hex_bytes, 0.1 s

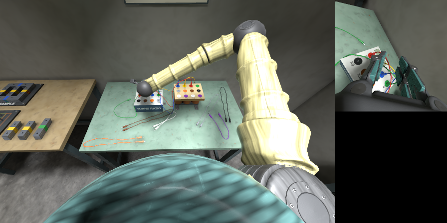R -170 572 661, -23 57 79, 69 -48 55, 36. Base. Head -16 53. Camera 811, 0 80 60, 100 0 0

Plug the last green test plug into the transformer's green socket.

8AE76C8AC8DB7216B0A29800800800800800
